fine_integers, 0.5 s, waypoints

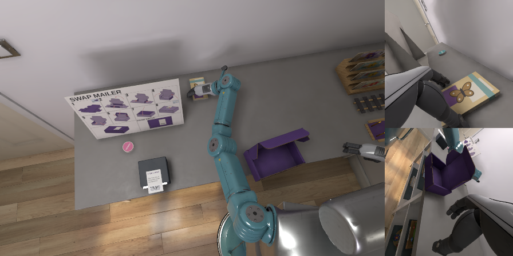R 427 -198 942, 24 -7 -97, 29 96 0, 66, tips 15 6 124, 21 87 125, 4 87 125. L 690 467 815, 29 15 -94, 32 -95 -5, 95, tips 16 9 124, 22 -101 126, 4 -102 125. Base. Camera 109 425 1812, 36 5 -93, 14 -99 0
42728,-19783,94176,4265,28630,-529,6611,1517,610,12447,2141,8712,12529,395,8729,12514,68969,46729,81541,-29612,-4689,-4790,9536,1557,879,12410,2153,-10072,12589,387,-10241,12525,0,0,0

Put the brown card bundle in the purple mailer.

42746,-19767,94161,4266,28635,-533,6607,1518,648,12439,2113,8741,12561,398,8691,12518,68985,46726,81438,-29640,-4691,-4793,8076,1500,-28,12402,2148,-9882,12513,394,-9483,12510,-8,-2,-1
